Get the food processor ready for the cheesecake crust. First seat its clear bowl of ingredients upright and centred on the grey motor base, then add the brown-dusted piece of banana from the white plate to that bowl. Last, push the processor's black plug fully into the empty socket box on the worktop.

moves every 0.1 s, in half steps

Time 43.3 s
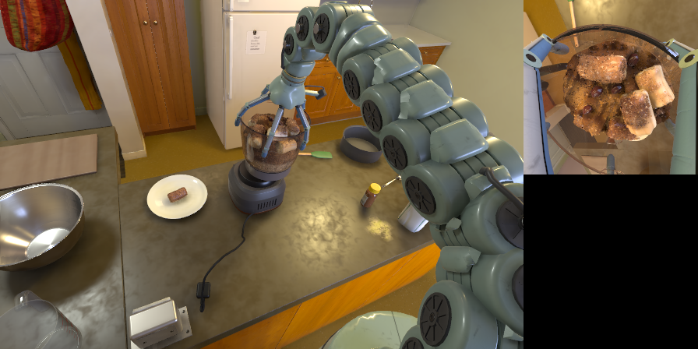C545 R518614412489595528422509437182t500394682i599468684m561583684r435589681l391465681e547537342

R451506499502496501500t497533508i451508508m471471508r524447510e476518506
R475514500t497533508i451508508m471471508r524447510e485512500
R492516498t497533508i451507508m471471508r524447510e494510498
R499508496t497533508i451507508m471472508r524447510
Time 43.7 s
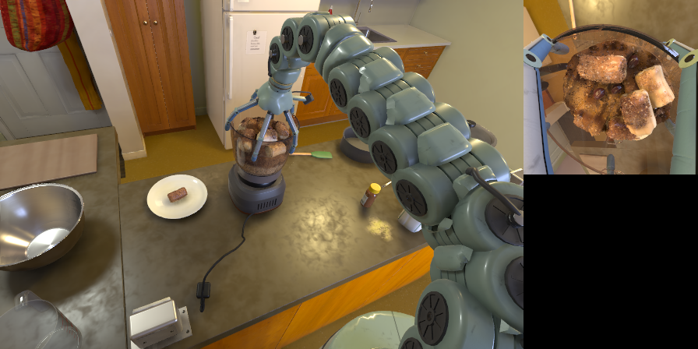C545 R513618412488595528423509437182t500394682i599468684m561583684r435589681l391465681e543541343

Rt500534508i445518508m467455508r534454511l558519511
hold
hold
hold
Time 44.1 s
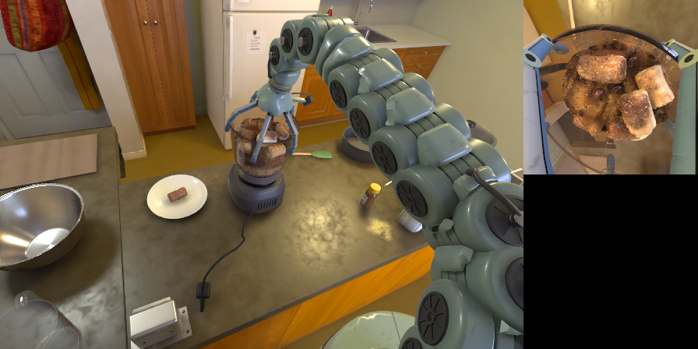C545 R513619412488595528423509437182t500394682i598468684m560583684r435589681l391464680e543541343

hold
hold
R501486496
hold
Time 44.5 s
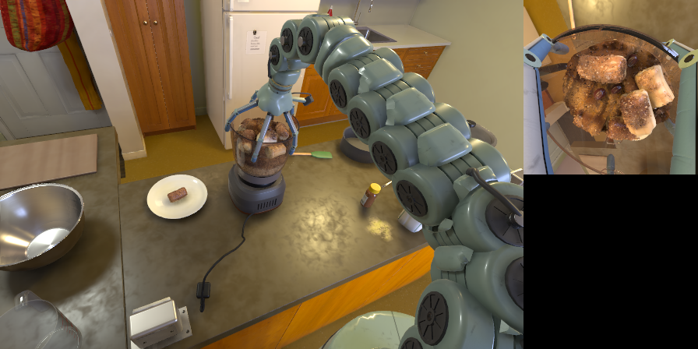C545 R513619412488595528423509437182t500394682i598468684m560583684r435589681l391464680e543541343

hold
hold
R503490497
R503494497
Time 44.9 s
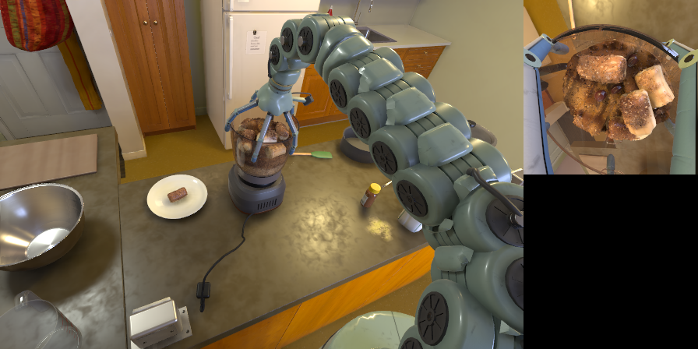C545 R513619412488595528423509437182t500394682i598468684m560583684r435589681l391464680e543541342

R501498496
R499498498
R499498498498500499500
R501498498
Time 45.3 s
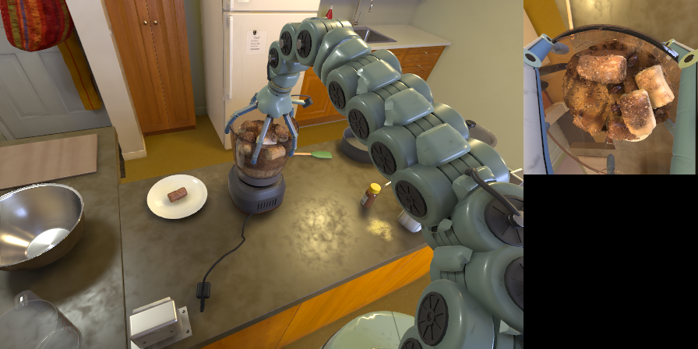C545 R513621412489596527423509437182t500394682i598468684m560583684r435589681l391464680e543542343

R501500498
R501500496t500534509i446517508m468457508r533453511
R501500496
R502498499
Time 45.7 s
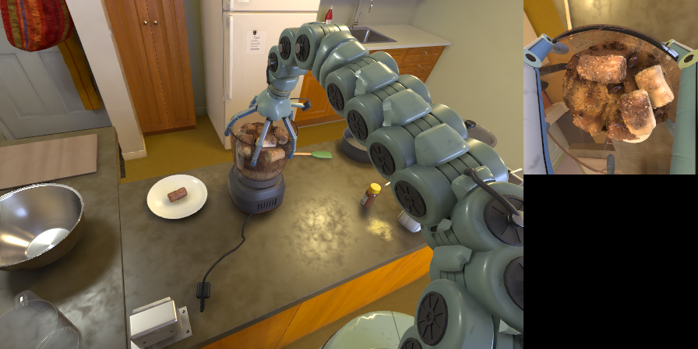C545 R512623412488596527423509437182t500393682i598468684m560583684r435589681l390464680e543543343

R503498497
R501498496i446516508m468457508r533453511
R501500496i446516508m468457508r532453511l559519512
R501500496i446516508m468457508r532453511
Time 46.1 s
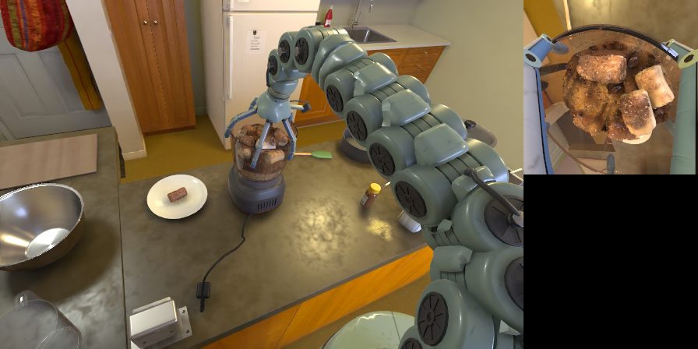C545 R512624412488595528423509437182t500393682i598468684m560583684r435589681l390464680e542543343

R501502496i446516508m468457508r532453511e504506499
R501506496i446516508m468457508r532453511
R503510497i446516508m468457508r532453511
R501490498498500499500i446516508m468457508r532453511
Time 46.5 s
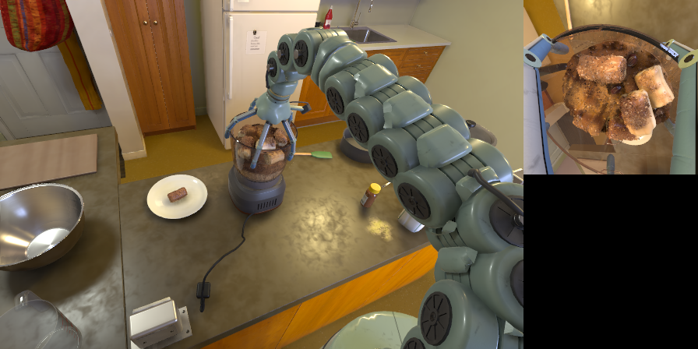C545 R513625412489595529423510437182t500394682i598468684m560583684r435589681l390464680e542544343

Ri446516508m468457508r532453511
Ri446516508m468457508r532452511l560519512
Ri446516508m468457508r532452511
Ri446516508m468457508r532452511l560519512
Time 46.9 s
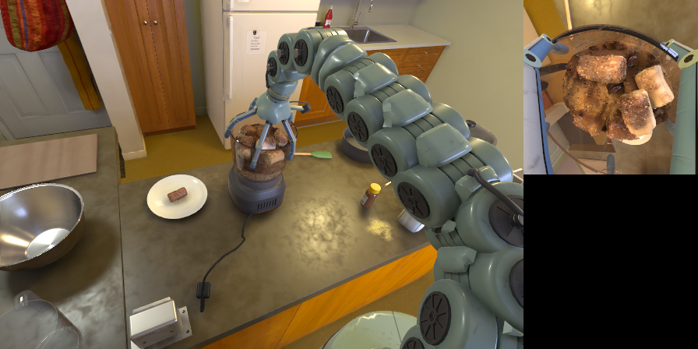C545 R512625412489595529423510437182t500394682i598468684m560583684r435589681l390464680e542543342

Ri446516508m468457508r532452511l560519512
R503492497498498501500i446516508m468457508r532452511l560519512
R501496496i446516508m468458508r532452511l560519512
R501498496t499535509i446515508m468458508r532452511l560519512
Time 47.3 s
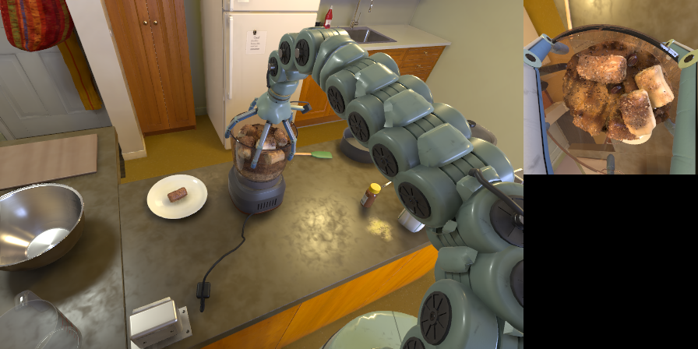C545 R512625412488595528424510436182t500394682i598468684m560583684r435589681l390464680e543543342

R501500496t499535509i446515508m468458508r532452511l560519512
Rt499535509i446515508m468458508r532452511l560519512
Rt499535509i446515508m468458508r531452511l560519512
Rt499535509i446515508m468458508r531452511
R501490498500500500500t499535509i446515508m468458508r531452511
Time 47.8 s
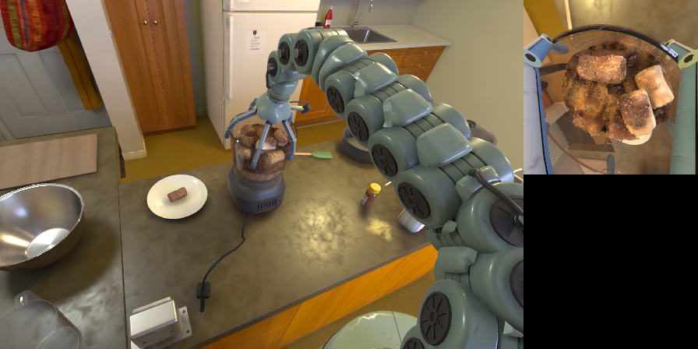C545 R512625412489595528424510436182t500394682i598468684m560583684r435589681l390464680e542543342

Rt499535509i447515508m468458508r531452511
Rt499535509i447515508m468458508r531452511l560519512
Rt499535509i446515508m468458508r531452511l560519512
Rt499535509i446515508m468458508r531452511
